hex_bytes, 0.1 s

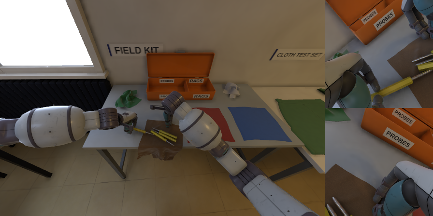R 36 605 459, -3 97 -23, 13 24 96, 5, tips 21 45 153, 30 70 154, 6 71 155. L -185 608 427, 0 100 -1, -22 -1 -98, 1, tips 25 -42 133, 27 -70 136, 8 -55 79. Base. Head 0 45. Camera 1447, 0 71 71, 100 0 0

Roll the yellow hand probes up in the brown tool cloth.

8098168027FF7FD7F2F38800800800800800800800800800800800800800800800FFF800800800800800800800800800800800800800800
